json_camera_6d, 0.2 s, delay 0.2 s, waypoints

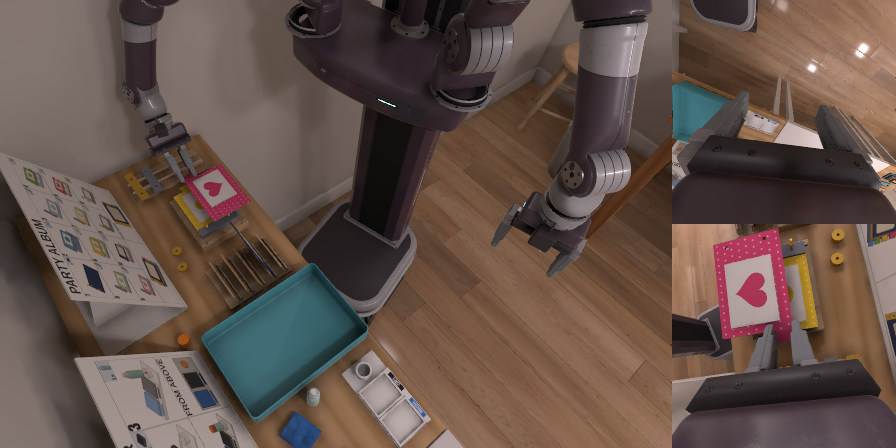R -382 -126 1113, 33 84 43, -78 49 -38, 23. L 336 51 774, -5 55 84, 82 50 -27, 94. Base. Camera 1765, 6 -55 -83
{"right": {"position": [-0.382, -0.126, 1.113], "rotation": [0.528, 0.212, -0.822, -0.784, 0.494, -0.376], "gripper": 0.023}, "left": {"position": [0.336, 0.051, 0.774], "rotation": [0.565, -0.673, 0.477, 0.823, 0.498, -0.272], "gripper": 0.094}, "base": [0.000, 0.000, 0.000]}

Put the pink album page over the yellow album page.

{"right": {"position": [-0.386, -0.123, 1.110], "rotation": [0.528, 0.212, -0.823, -0.784, 0.495, -0.376], "gripper": 0.000}, "left": {"position": [0.336, 0.051, 0.774], "rotation": [0.565, -0.673, 0.478, 0.823, 0.498, -0.272], "gripper": 0.094}, "base": [0.000, 0.000, 0.000]}
